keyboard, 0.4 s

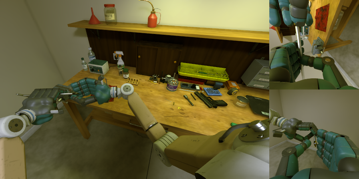R -303 404 439, -100 0 -7, -7 -7 100, 20, tips 0 -25 181, 43 21 184, 14 21 184, -14 21 184, -43 21 184. L -425 445 426, -6 46 89, 3 89 -46, 0, tips 0 -29 148, 43 -48 185, 14 -48 185, -14 -48 185, -43 -48 185. Camera 694, 0 65 76, 100 0 0

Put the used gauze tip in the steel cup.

R> a1 r2 w2 k46 l3
